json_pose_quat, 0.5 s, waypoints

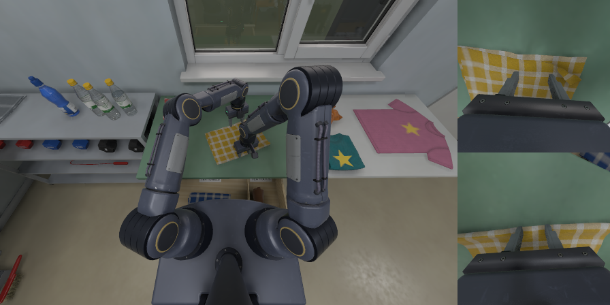R 438 -81 774, 5 2 -100, -40 92 0, 44. L 614 -43 819, 0 0 -100, 40 -91 0, 60. Base. Head 0 60. Camera 40 0 1482, 50 0 -87, 0 -100 0
{"right": {"position": [0.438, -0.081, 0.774], "rotation": [0.025, -0.204, 0.979, 0.004], "gripper": 0.044}, "left": {"position": [0.614, -0.043, 0.819], "rotation": [0.002, 0.978, 0.207, 0.002], "gripper": 0.060}, "base": [0.000, 0.000, 0.000], "head": [0.000, 1.050]}

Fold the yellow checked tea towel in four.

{"right": {"position": [0.438, -0.081, 0.771], "rotation": [0.024, -0.204, 0.979, 0.004], "gripper": 0.039}, "left": {"position": [0.614, -0.043, 0.818]}}
